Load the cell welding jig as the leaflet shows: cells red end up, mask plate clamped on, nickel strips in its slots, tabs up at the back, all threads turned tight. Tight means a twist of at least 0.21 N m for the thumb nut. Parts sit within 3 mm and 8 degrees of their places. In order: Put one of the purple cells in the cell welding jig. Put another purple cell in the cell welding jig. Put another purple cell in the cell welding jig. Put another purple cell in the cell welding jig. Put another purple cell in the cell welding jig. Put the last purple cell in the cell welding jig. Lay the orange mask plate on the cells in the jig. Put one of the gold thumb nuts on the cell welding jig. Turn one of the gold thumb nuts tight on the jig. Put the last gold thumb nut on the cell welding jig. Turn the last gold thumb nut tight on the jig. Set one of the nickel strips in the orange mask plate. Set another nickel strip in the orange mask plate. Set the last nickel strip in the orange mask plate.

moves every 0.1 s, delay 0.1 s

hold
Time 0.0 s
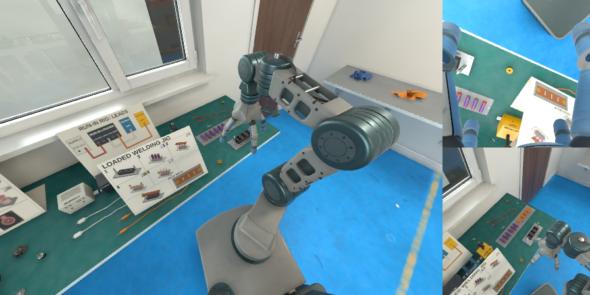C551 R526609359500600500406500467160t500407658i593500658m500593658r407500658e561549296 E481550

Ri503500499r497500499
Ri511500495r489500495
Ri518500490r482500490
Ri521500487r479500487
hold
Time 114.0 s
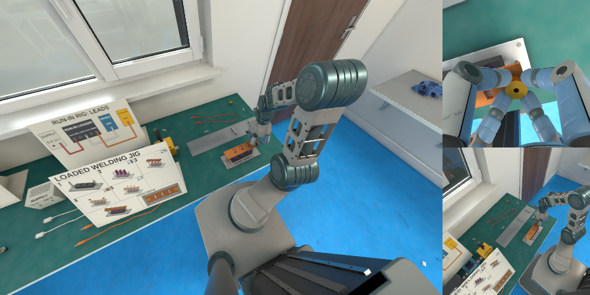C557 R551666368500600500568500427023t500479657i522500657m500522657r479500657e558548320 E477557

R500501500500513500500t500496500i503500500m500503500r496500500
hold
Rm500502500r498500500
R500500500500495500500t500499500i501500500
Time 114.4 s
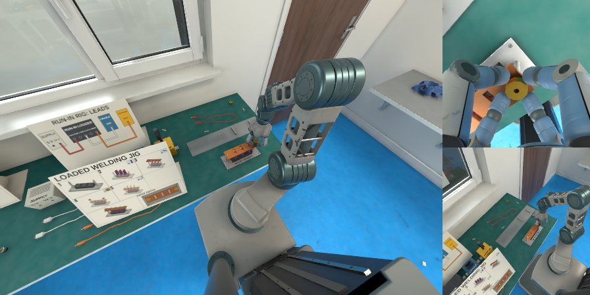C557 R551667368500600500551500414030t500475657i524500657m500525658r475500657e557548320 E477557

R500500500500475500500t500499500i501500500r499500500
R500500500500453500500t500499500i502500500m500501500
R500500500500443500500
R500500500500441500500
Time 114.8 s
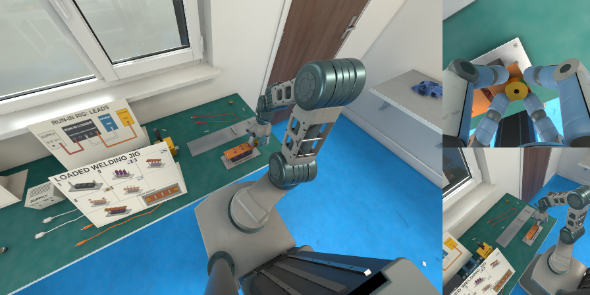C557 R551667368500600500584500446033t500474657i526500657m500526658r474500657e558548320 E477557

R500500500500440500500e505503497
R500500500500440500500
R501500499500441500500
R500500500500441500500
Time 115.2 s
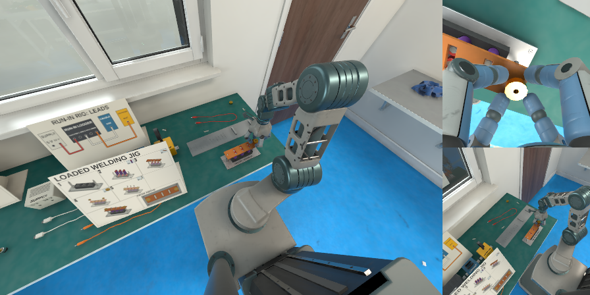C557 R550667368500600500595500531033t500474657i527500657m500526658r474500658e559549319 E477557

R500500500500440500500
R500500500500440500500
R500500501500441500500
R499500501500441500500
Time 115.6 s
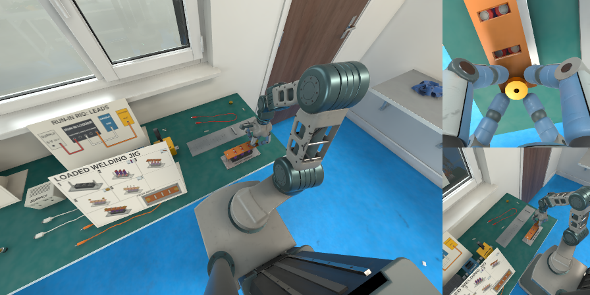C557 R551667368500600500537500593033t500474657i527500657m500526658r474500658e560549319 E477557

R500500500500440500500
R500500499500440500500
R500500500500441500500
R500500500500441500500
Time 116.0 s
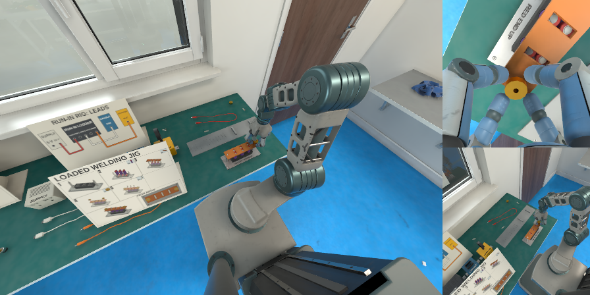C557 R551667368500600500452500587033t500474657i527500657m500526658r474500658e560550319 E477557

R500500500500440500500e503503498
R500500500500440499500
R500500499500441499500
R499500501500441500500
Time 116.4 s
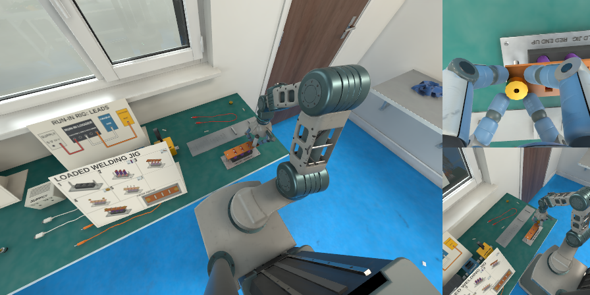C557 R550667368500600500402500518033t500474657i527500657m500526658r474500658e560551318 E477557

R500500500500441500500
R501500500500441500500t500505500i496500501m500495500r505500500
R500500500500440500500
R500500500500448500500i496500500m500495500r505500500
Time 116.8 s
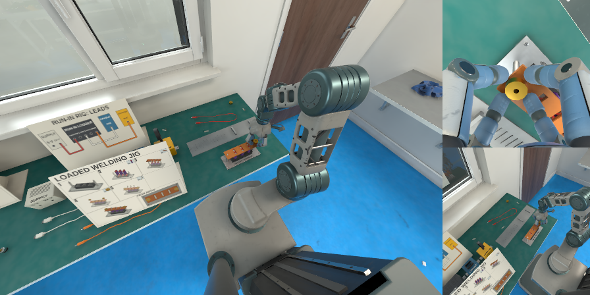C557 R551667368500600499423500436029t500476657i525500657m500524658r476500658e561551318 E477557

R500500500501490500500i497500499m500497499r503500499
R500500500501534500500t500505497i492500496m500491496r508500496e501502498
R500500500500556500500t500509496i487500494m500486493r513500493
R500500500500560500500t500509495i486500493m500485492r514500493
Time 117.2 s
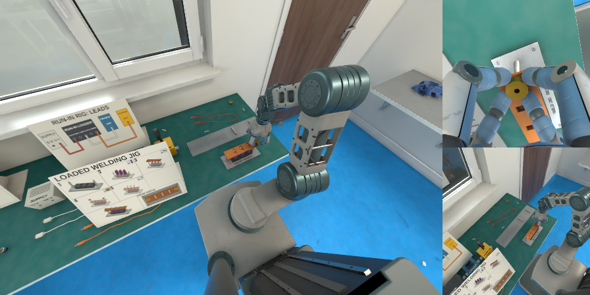C557 R551667368500600500421500439023t500479657i522500657m500521657r479500657e561551318 E477557

R500500500500561500500t500508496i487500494m500486493
R500499500500561500500
R500499500500560500500
R500499500500560500500
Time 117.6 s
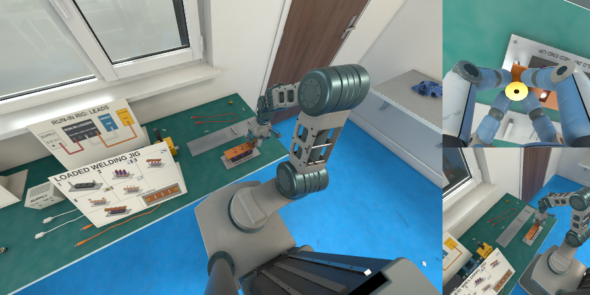C558 R551667368500600500403500523022t500480656i521500657m500521657r480500656e560550319 E477557

R500499500500560501500e502501499
R499499500500560501500
R499499500500560500500
R499499500499560500500
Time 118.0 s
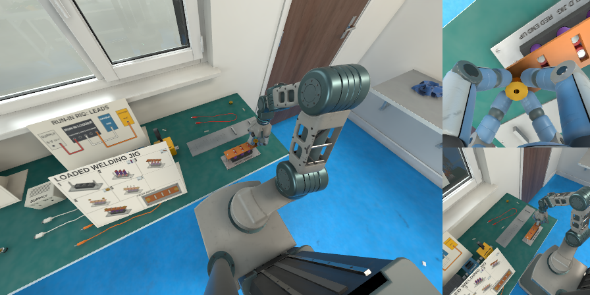C557 R550667368500600500456500590022t500479656i521500657m500521657r480500656e560550319 E477557

R499499500500560500500
R500499500500560500500
R499499501500560500500
R499499501500561500500e501500499
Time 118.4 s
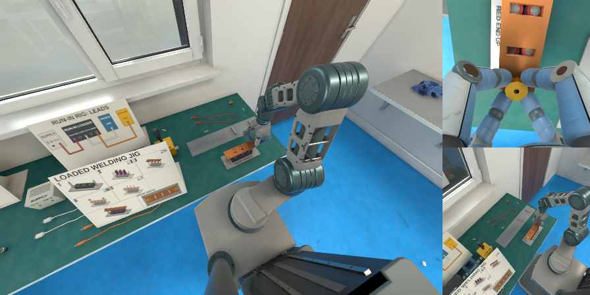C557 R551667368500600500542500591022t500479656i521500656m500521657r480500656e559549320 E477557

R500499501501561500500
R500499500501560500500
R500499501500560500500
R500499501500560500500
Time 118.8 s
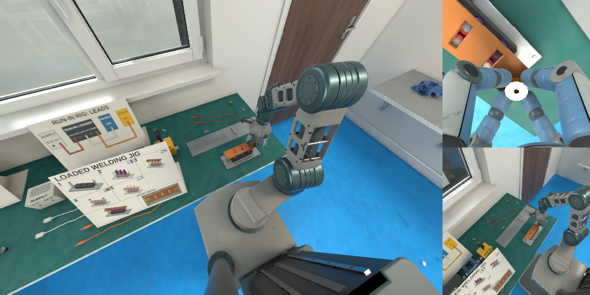C558 R551667368500600500597500524022t500480656i521500656m500521657r480500656e559549320 E477557

R500499501501560500500
R500499501501560500500t500506497i491500496m500490495r510500495
R500499500500560500500t500502500i497500499m500496499r503500499
R500499501500557500500t500499500i501500500m500501500r499500500e499499500
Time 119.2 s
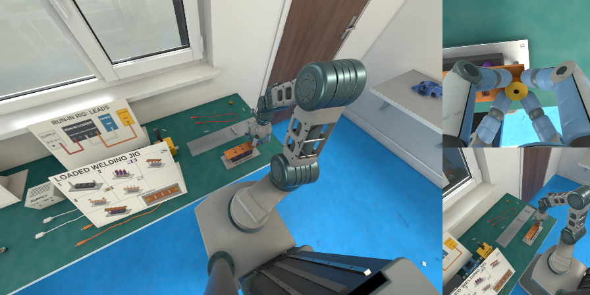C557 R550667368500600500580500440022t500479656i521500657m500521657r479500657e558548320 E477557

R500499500500536500500t500497500i503500500m500503500r497500500
R500499500500513500500
hold
Rm500501500r499500500
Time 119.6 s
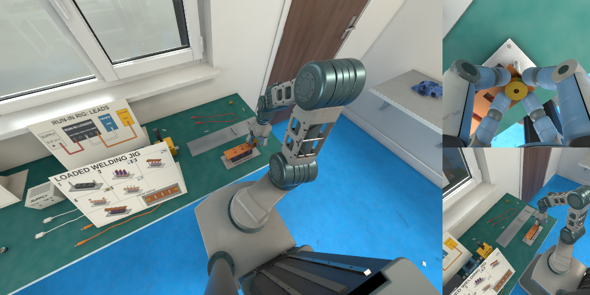C558 R550667368500600500547500412028t500477656i524500657m500524657r477500657e558548320 E477557

R500500499500496500500
R500500499500475500500t500499500i501500500m500501500r499500500
R500500500500453500500t500498500i502500500r498500500
R501500500500442500500t500498501m500502501
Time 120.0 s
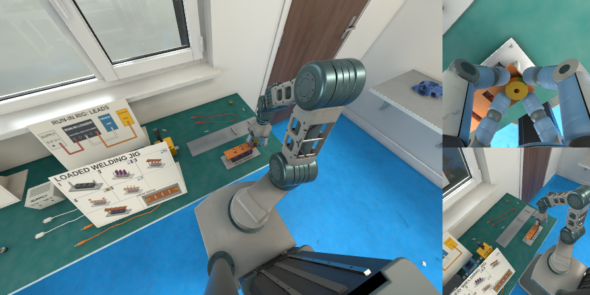C557 R550667368500600500567500426030t500476656i524500657m500525657r476500657e558548320 E477557

R500500500500440500500i501500501m500501500r498500501
R500500500500440500500t500499501i501500501m500501500
R500500500500440500500
R500500500500440500500
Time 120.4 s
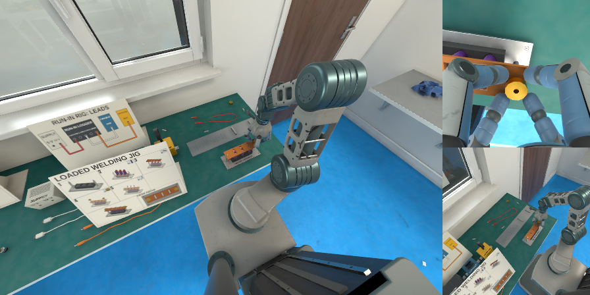C557 R550667368500600500600500505033t500474658i526500658m500526657r473500658e559549320 E477557

R500500500500439500500e504503497
R500500500500439500500
R501500499500440500500
R500500500500440500500
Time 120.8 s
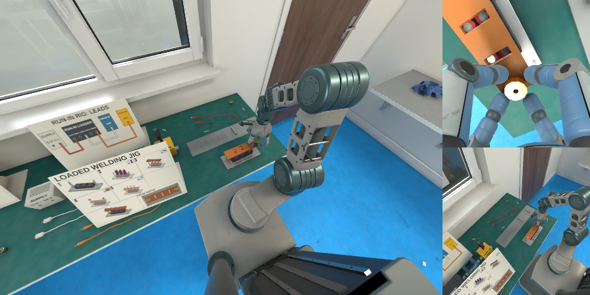C557 R551667368500600500559500581033t500474658i526500658m500526657r473500658e560550319 E477557

R499500500500440500500
R500500500500440500500
R500500500500440500500
R500500500500440500500
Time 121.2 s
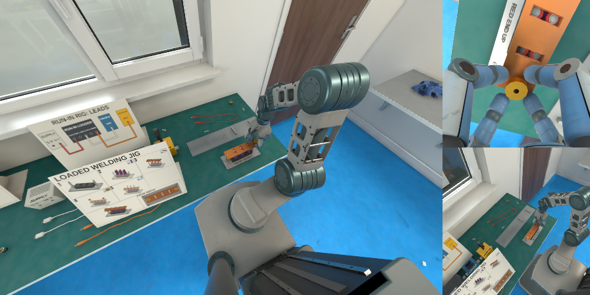C557 R551667368500600500474500597033t500474658i526500658m500526657r473500658e560550319 E477557

R500499500500440500500
R500499500500440500500
R500500500500440499500
R500501500500440499500e501503499
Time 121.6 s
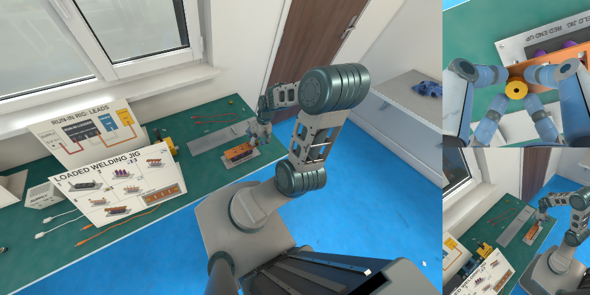C557 R551667368500600500409500541033t500474658i526500658m500526657r473500658e560550319 E477557

R500500500500440500500
R500499500500440500500
R499500501500440500500t500505500i494500500m500495500r506500500
R499500500500440500500
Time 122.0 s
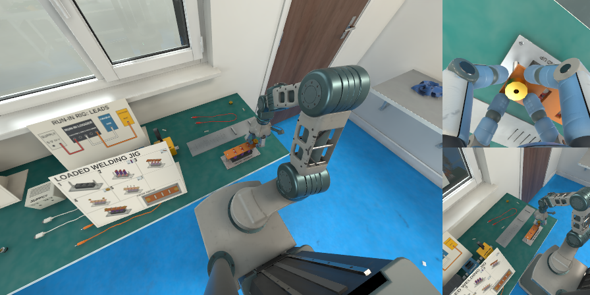C557 R551667368500600499411500455033t500474658i526500658m500526657r473500658e561551318 E477557

R500500499501448500500t500505500
R500500500501489500500t500503499i495500498m500496499r504500498
R500500500500533500500t500506497i491500495m500491496r510500495
R500500500500556500500t500507496i488500494m500489495r512500494e501502499
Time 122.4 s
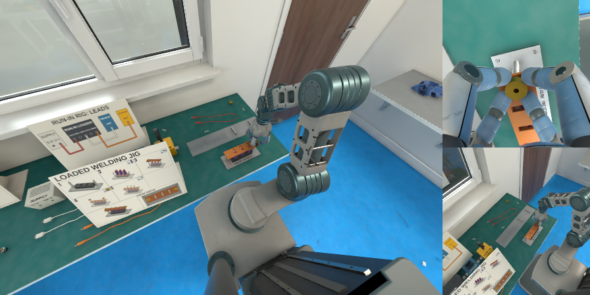C557 R551667368500600500436500423024t500478658i522500658m500522657r478500658e561551318 E477557

R500500500500561500500t500506497i490500495m500491495r509500495
R500499500500561500500t500507496i488500494m500489494r511500494
R500499500500560500500t500508496i487500494m500488494r513500494
R500499500500560500500r513500494
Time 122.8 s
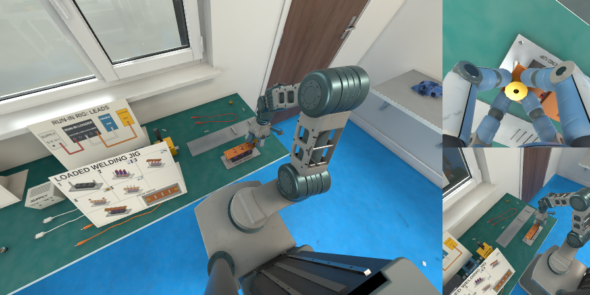C558 R551667368500600500400500500022t500479657i521500657m500521656r479500656e561551318 E477557

R500499500500560500500m500488494
R500499500500560500500
R500499500500561500500
R500499500500561501500
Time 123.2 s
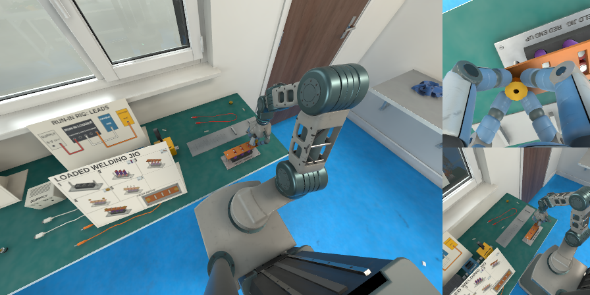C558 R551667368500600500437500578022t500479656i521500657m500521656r479500657e560550319 E477557

R500499500500560501500e502500498
R500499500500560500500
R500498500500560500500
R500499500500560500500
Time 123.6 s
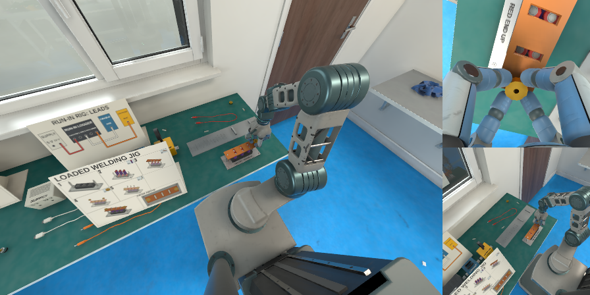C557 R550667368500600500521500598022t500479656i521500657m500521656r479500657e560550319 E477557

R500499500500560500500
R500498500500560500500
R500498500500560500500
R500499500500561500500e500500499
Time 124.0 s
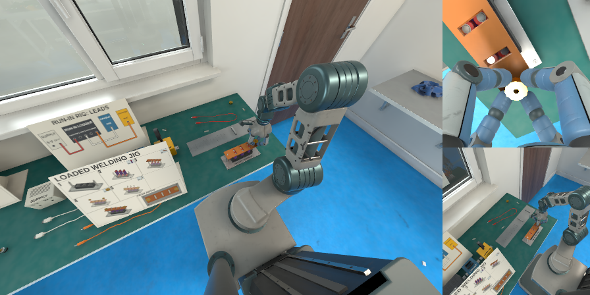C558 R551667368500600500589500545022t500479656i521500657m500521656r479500657e559549320 E477557

R500499500500561500500
R500498500500560500500
R500498500500560500500t500506498i490500496m500491496r510500496
R500499500500560500500t500502500i497500499m500497499r503500499
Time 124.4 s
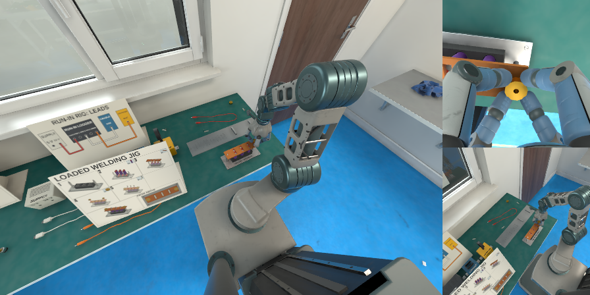C558 R551667368500600500591500459022t500479656i521500657m500521656r479500657e558548320 E477557

R500499500500556500500t500499500i501500500m500501500r499500500
R500499500500536500500t500497500i503500500m500503500r497500500
R500499500t500497499e502501499
hold
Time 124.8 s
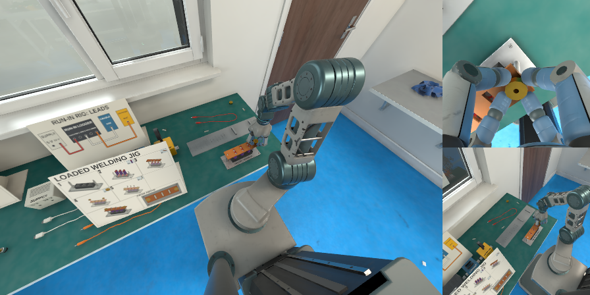C558 R551667368500600500548500412027t500477657i523500657m500523657r477500657e558548320 E477557

hold
Ri502500500m500501500r499500500
R500500500500496500500t500499501r498500500
R500500500500476500500i502500500m500502501
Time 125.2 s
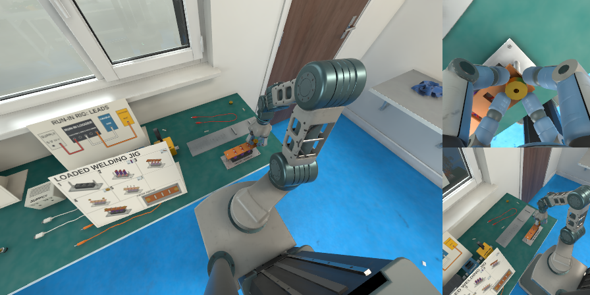C557 R551667368500600500548500412030t500475656i525500657m500524657r476500657e558548320 E477557

R500500500500453499500t500499501
R500500500500442500500t500499500
R500499500500440500500t500499500
R500500500500440500500
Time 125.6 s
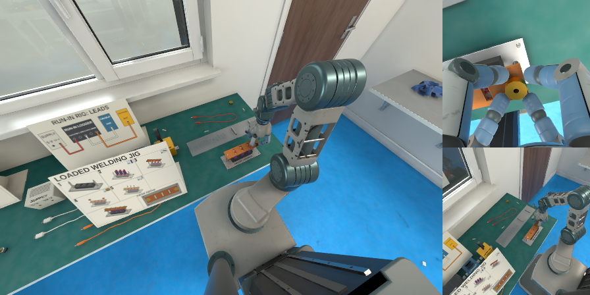C557 R551667368500600500592500462033t500474657i526500657m500526657r474500657e559549320 E477557

R500500500500440500500
R500500500500440500500
R500500500500440500500
R500500500500440500500e504503498
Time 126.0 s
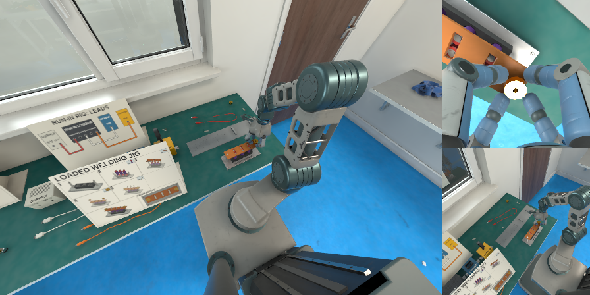C557 R550667368500600500588500548033t500474657i526500657m500526658r474500657e559549319 E477557

R500500500500440500500
R500500499500440500500
R499500500500440500500
R500500501500440500500
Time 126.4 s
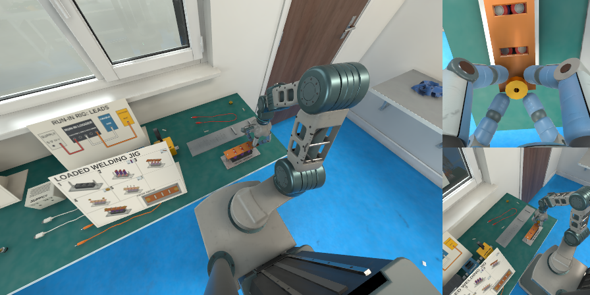C558 R551667368500600500518500598033t500474657i526500657m500526658r474500657e560550319 E477557

R500499500500440500500
R500500500500440500500
R500500500500440500500
R500500500500440500500
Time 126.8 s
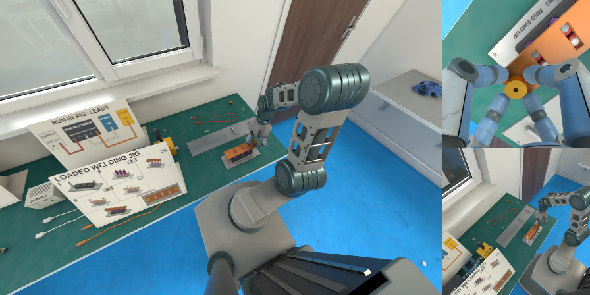C557 R551667368499600500435500576033t500474657i526500657m500526658r474500657e560550319 E477557

R500500500500440500500e502502498
R500500500500440499500
R500500499500440499500
R499500500500440500500
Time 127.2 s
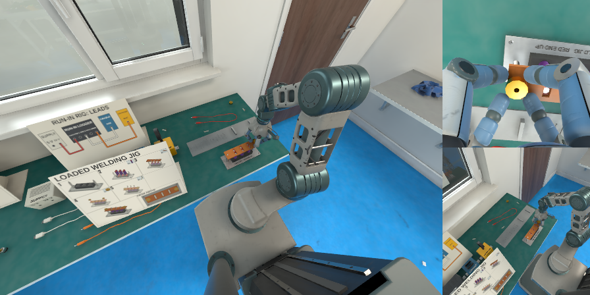C557 R551667368500600500400500498033t500474657i526500657m500526658r474500657e561551318 E477557

R500500500500440500500t500504500i496500500m500495500r504500500
R501500500501440500500
R500500500500448500500t500505500i496500500r504500500
R500499500500489500500t500501499i498500499m500497498r502500499
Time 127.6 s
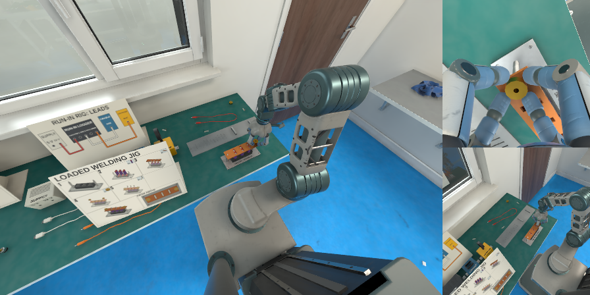C557 R551667368500600500438500422027t500477657i523500657m500523658r477500657e561551318 E477557

R500500501500534500500t500504498i493500497m500492496r506500497e501501499
R500500500500556500500t500507496i488500494m500487493r512500494
R500500500500561500500t500508496i486500493m500485493r513500494
R500499500500561500500i488500494m500486494
